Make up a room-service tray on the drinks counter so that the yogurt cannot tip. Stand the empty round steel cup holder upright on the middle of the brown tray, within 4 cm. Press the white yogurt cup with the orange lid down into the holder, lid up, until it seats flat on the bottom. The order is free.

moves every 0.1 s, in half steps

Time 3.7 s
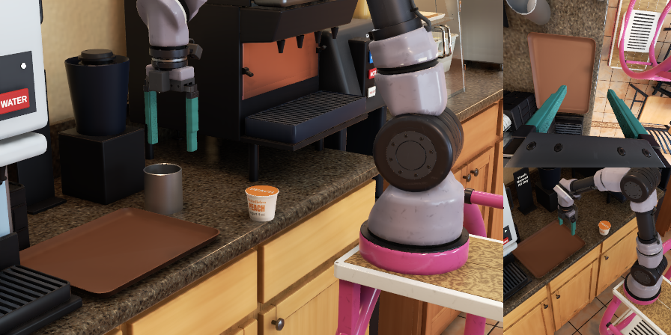C518 R463604615500600500583500444080e538486584

R503498499500500500460
R501502514
R503508538
R501516566
R498522589
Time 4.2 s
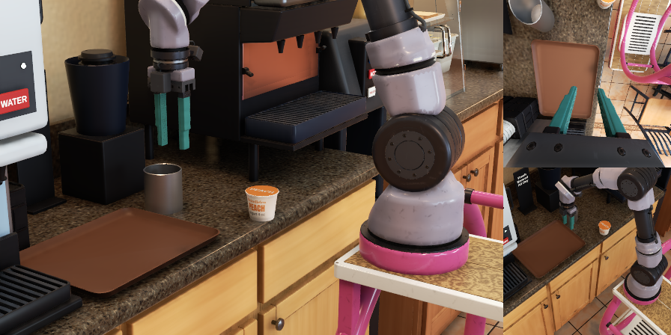C518 R462606625500600500583500444040e535487587

R496526606
R497528614
R497526614
R495526613
R495532613
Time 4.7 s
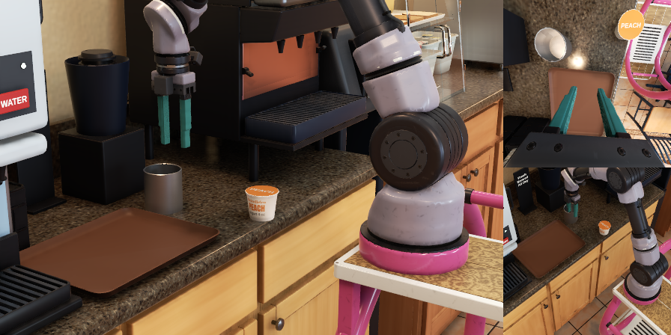C518 R461614654500600500583499444040e524495602

R496538611
R495544599
R496550581
R496550554
R499542531
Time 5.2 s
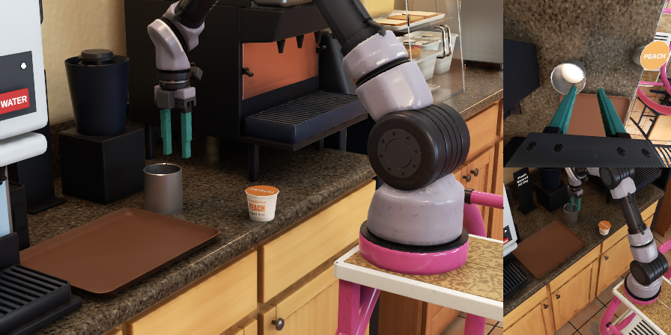C518 R459627675500600499583499444040e515506617

R501524512
R503508504
hold
hold
hold
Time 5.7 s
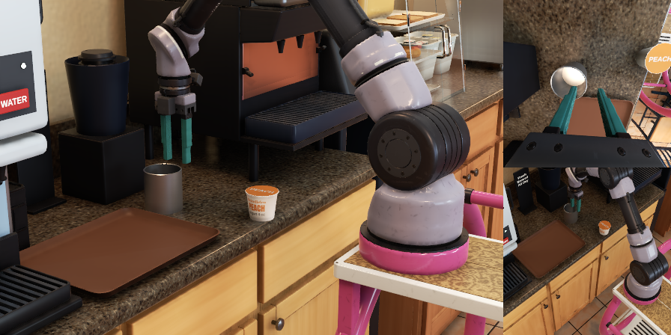C518 R459629676500600500583500444040e513508619

R502498501
hold
R502510501
R502528501
R502546501
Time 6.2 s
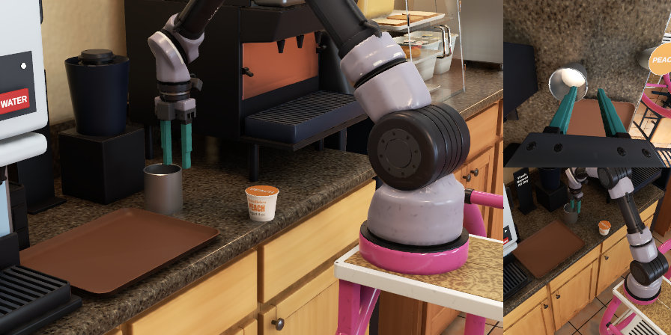C518 R459633676500600500583500444040e512509620

R502556501
R503554499
R503540499
R503522499
hold
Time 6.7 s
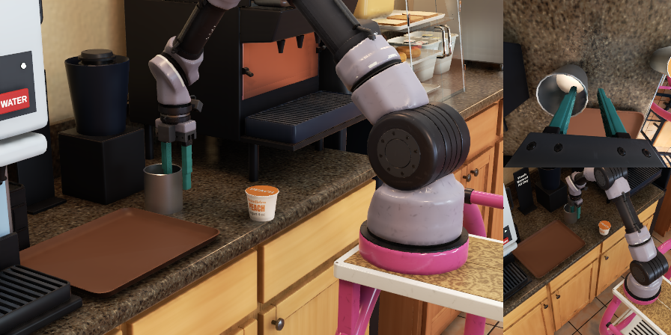C518 R459644676500600500583500444040e508514624

hold
hold
hold
hold
R504496500
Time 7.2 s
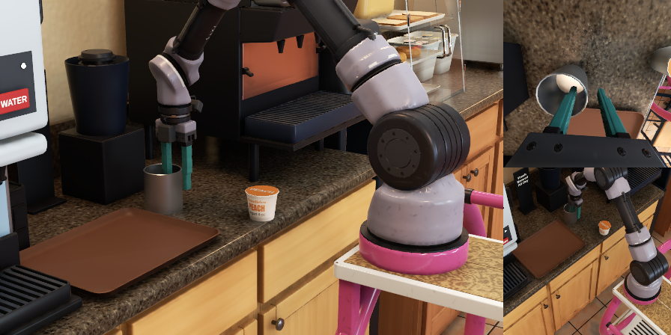C518 R459644676500600500583500444040e508514624

hold
hold
hold
R502498501500500500460
hold
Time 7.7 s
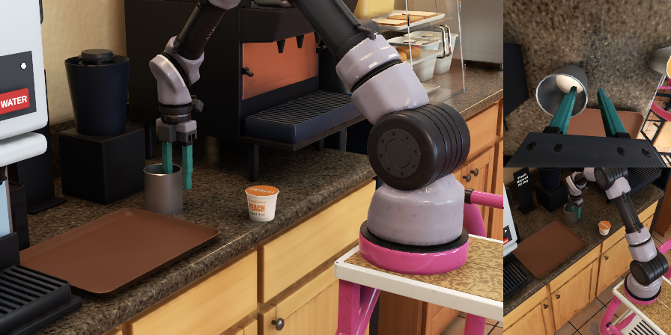C518 R459644677500600500583500444040e509514624

hold
hold
hold
hold
R500492496
